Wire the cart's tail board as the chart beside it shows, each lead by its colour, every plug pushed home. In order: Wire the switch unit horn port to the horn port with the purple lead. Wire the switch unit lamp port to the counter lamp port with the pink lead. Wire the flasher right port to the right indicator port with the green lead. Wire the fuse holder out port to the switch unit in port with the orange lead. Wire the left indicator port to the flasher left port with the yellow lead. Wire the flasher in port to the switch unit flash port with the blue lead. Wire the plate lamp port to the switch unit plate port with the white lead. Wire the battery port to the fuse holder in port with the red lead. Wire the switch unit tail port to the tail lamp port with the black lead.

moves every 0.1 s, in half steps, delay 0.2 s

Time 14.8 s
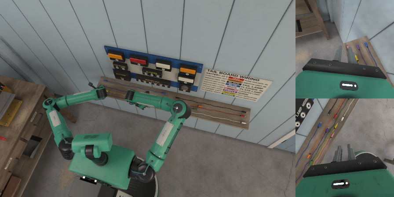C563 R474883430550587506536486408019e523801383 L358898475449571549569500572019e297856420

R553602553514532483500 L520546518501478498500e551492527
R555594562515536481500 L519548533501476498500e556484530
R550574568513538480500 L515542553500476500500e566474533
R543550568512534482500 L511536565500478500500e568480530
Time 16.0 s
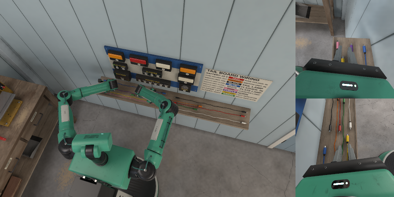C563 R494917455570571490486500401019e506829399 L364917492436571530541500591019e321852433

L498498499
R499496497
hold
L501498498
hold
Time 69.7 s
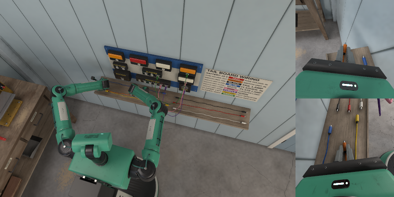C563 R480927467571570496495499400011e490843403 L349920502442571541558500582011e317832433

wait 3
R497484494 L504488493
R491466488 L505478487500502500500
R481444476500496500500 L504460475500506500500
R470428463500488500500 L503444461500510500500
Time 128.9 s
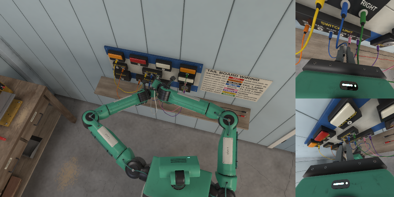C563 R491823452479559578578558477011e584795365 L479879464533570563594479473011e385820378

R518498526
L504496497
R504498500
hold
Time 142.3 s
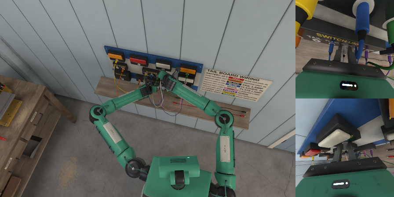C563 R499833473478556580579559480020e583807370 L481890479534569564594480472020e395822388

R473460399487506500500 L484458450499498502500
R470478379477510501500 L479450430496496503500e461484463
R466490368472514501500 L471462402491492504500e454486455
R466494366472516501500 L461478382485488508500e452492449
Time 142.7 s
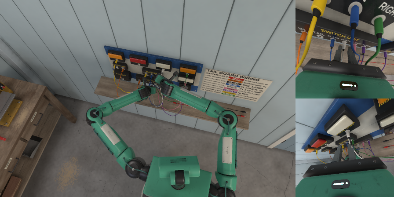C563 R495825456481561577578557474020e585798366 L478884471533570564594480473020e390821384

R466496364470516500500 L457490373481484510500
R474500366470516500497 L457494373478484511500
R506520378472520496507 L458494371478482511500
R543544394473526495500 L459496369479480514497
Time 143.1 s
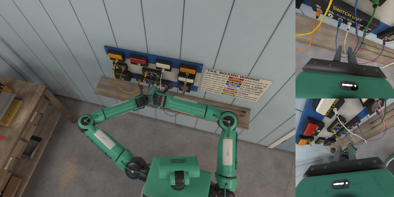C563 R488824427489575565574550454019e582789362 L471880447523578558597483484020e380820372

R582560433481528492500 L472504378482476513507e485496478
R605572470490526490500 L488512396486472513500e506486506
R616580492492526489500 L506520430492470511500e531476535
R617580497492526489500 L521528466499472511500
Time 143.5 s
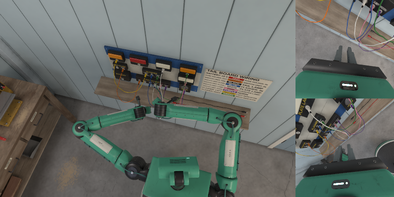C563 R499833409503584554566539435017e586786360 L464880421509586549599489502017e373822364

R616578496492524489500e559520496 L528530486502472508500
R614576495495524488500 L531528489503474506500
R612574494497524489500 L531526489505474507500
R613576493495524488500 L531528489505474507500
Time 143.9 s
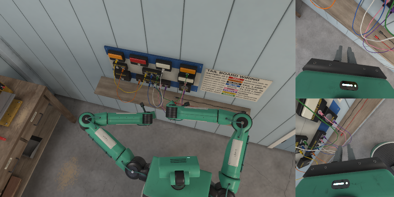C563 R524851410519586548556531423017e600790360 L469886414493587549597496523017e382816374

R612574494495522488500 L533528490505474507500
R612574494495524488500 L531526489505474507500
R612574494497524489500 L531526489503476506500
R610574493497524489500 L531526489504476505500
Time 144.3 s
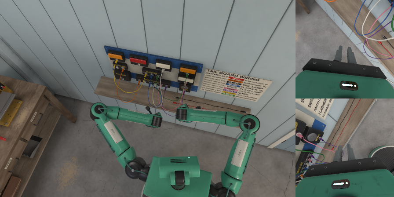C563 R544866409532585541545525414017e612796359 L474892413480585549592499539017e399813388

R613574493495524488500 L531528489506474506500
R610572493495522488500 L531526489505474507500e584512538
R613574493495524488500 L532526488505474507500e584514534
R610574493497524489500e535536489 L532526488505476507500
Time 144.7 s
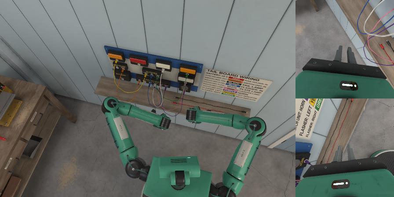C563 R571884408548582530529518406017e623804357 L481899411465582546582502558017e415815399

R610574493497524489500 L532528488503476506500
R608570494497522489500 L531526489504474505500
R597564493496520491500 L531526489506474506500
R581554493498518492500 L529526488505476507500
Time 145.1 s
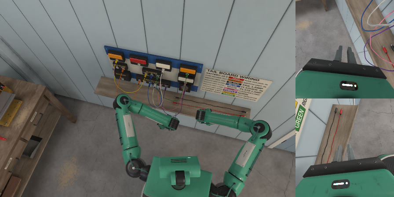C563 R595901408559579518513513402017e631812354 L488905409453578540569505572017e433819406

R559540496498512495500 L527524487503478506500
R538524498498508495500 L523520492504482505500e556510505
R517510498 L515514492504486502500e545494501
L510508494502490501500e530490500
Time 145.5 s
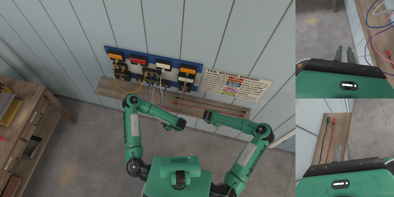C563 R611912407564576510503510401017e637819352 L494911407442575533555505583017e446826409

R499496497 Le516496500
hold
hold
hold
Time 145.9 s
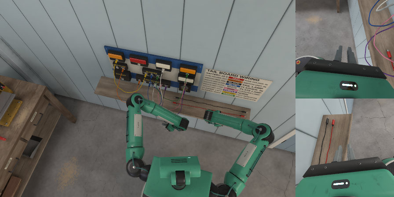C563 R613912407565575509502510401017e637821352 L497912406440574531550505587017e453824409

hold
hold
R498498499 L498498499
R496498500 L496500500
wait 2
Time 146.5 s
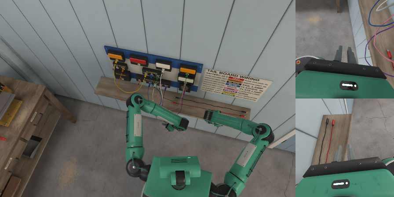C563 R613912407565575509502510401017e637820352 L496912407440574531550505587017e453824409

hold
B500497500
B501485500
B501470501
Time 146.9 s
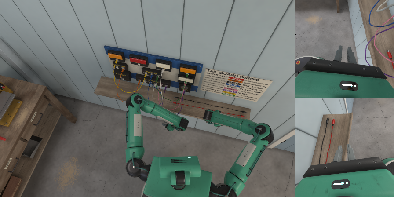C563 R612912407565575509502510401017e637821352 L496913407440574531550505587017e452824409

B502456502
B502448502
B503448502
B502454502
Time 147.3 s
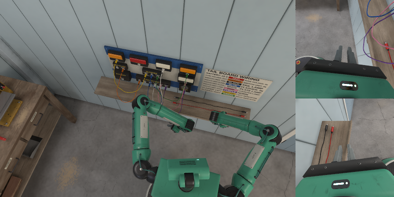C563 R626912404565575509502510401017e648821350 L509913403440574530550505587017e463824406

B502467502
B501482501
hold
hold
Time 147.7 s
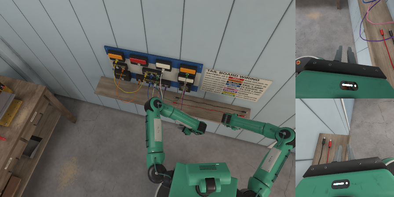C563 R643913401565576510503510401017e666821346 L526912399439573530549505587017e481824401

L498498499
hold
hold
hold
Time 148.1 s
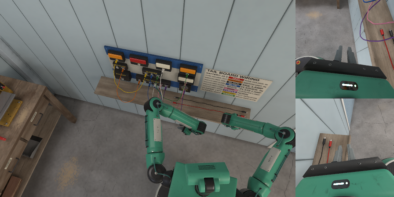C563 R642912401565575510503510401017e667821346 L526913399440574530549505587017e482824401

hold
R503500504500502500500 L502500513500498500500
R506502510498506499500 L507502529502494501500
R512506520496508498500 L514506551502492501500
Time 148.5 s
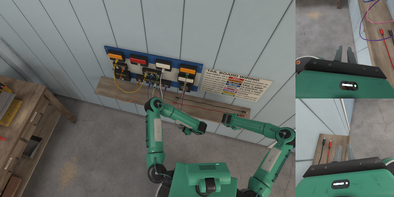C563 R642912401565575509503510401017e667821346 L526912399439574530549505587017e483824401

R516510529495512497500 L518510571503488499500
R520514534495516497500 L525514593504486500500
R524514540493518496500 L529514606504484500500
R525516543493518496500 L531514612504482502500
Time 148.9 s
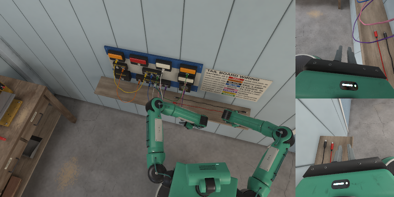C563 R645915406567574502495507400017e665823348 L529914412437573526542504591017e484826401

R525514543493518496500 L530514609506482501500
R521512536495516497500 L526514596506484501500
R518508530497512496500 L523510580504488500500
R512506520497508496500 L516506559504492500500
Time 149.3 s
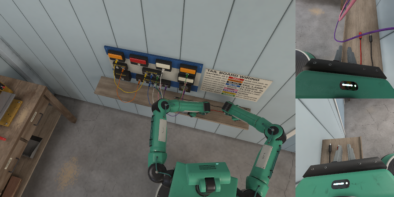C563 R651918416568572488481502402017e657830354 L535918436433571519529502596017e494832402

R508504511496506498500 L510502537503496499500
R502500505 L504500518503498499500
L502498505
hold
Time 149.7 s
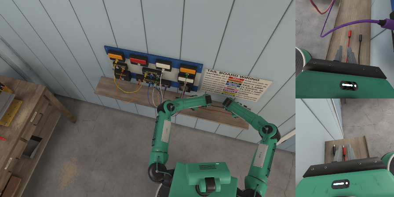C563 R653920420568571482475499403017e652835357 L538920448431571516523501597017e502837401

R501498498
hold
hold
hold
